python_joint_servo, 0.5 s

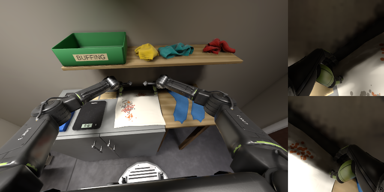R joints 66 25 -79 69 40 -57 53, 644 -138 816, 0 0 -100, 100 0 0, 29, tips 16 26 124, 21 70 125, 4 71 125, -12 68 122, -28 70 109. L joints 68 23 -82 65 41 -55 54, 658 133 817, 2 1 -100, -100 -1 -2, 36, tips 15 -21 124, 21 -72 125, 4 -72 125, -12 -73 122, -28 -75 109. Torso joints 414. Base. Camera 102 -6 1381, 66 -5 -75, -8 -100 0
right.servo_j([1.156, 0.441, -1.381, 1.204, 0.706, -0.997, 0.932])
right.gripper.move(0.029)
right.move_thumb(0.016, 0.026, 0.124)
right.move_index(0.021, 0.070, 0.125)
right.move_middle(0.004, 0.071, 0.125)
right.move_ring(-0.012, 0.068, 0.122)
right.move_little(-0.028, 0.070, 0.109)
left.servo_j([1.190, 0.397, -1.423, 1.127, 0.721, -0.968, 0.938])
left.gripper.move(0.036)
left.move_thumb(0.015, -0.021, 0.124)
left.move_index(0.021, -0.072, 0.125)
left.move_middle(0.004, -0.072, 0.125)
left.move_ring(-0.012, -0.073, 0.122)
left.move_little(-0.028, -0.075, 0.109)
torso.move(0.414)
base.move(0.000, 0.000, 0.000)

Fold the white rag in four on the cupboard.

right.servo_j([1.153, 0.438, -1.382, 1.197, 0.708, -0.994, 0.929])
right.gripper.move(0.023)
right.move_thumb(0.016, 0.029, 0.124)
right.move_index(0.021, 0.067, 0.125)
right.move_middle(0.004, 0.068, 0.125)
right.move_ring(-0.012, 0.064, 0.122)
right.move_little(-0.028, 0.065, 0.109)
left.servo_j([1.184, 0.391, -1.424, 1.115, 0.718, -0.960, 0.937])
left.gripper.move(0.008)
left.move_thumb(0.017, -0.044, 0.118)
left.move_index(0.021, -0.062, 0.123)
left.move_middle(0.004, -0.067, 0.124)
left.move_ring(-0.012, -0.067, 0.122)
left.move_little(-0.028, -0.070, 0.109)
